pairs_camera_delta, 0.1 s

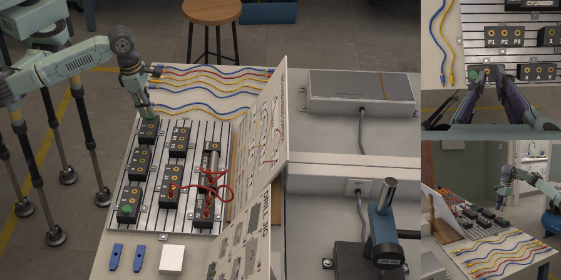R -192 -96 1687, 23 75 63, -11 66 -74, 20. Base. Camera 1199, -2 -73 -68

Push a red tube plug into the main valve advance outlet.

position x=+0 y=-45 z=+50 rotation rx=+1.3 ry=-6.4 rz=+7.3 | base forward=+0 left=+0 turn_left=+0.0
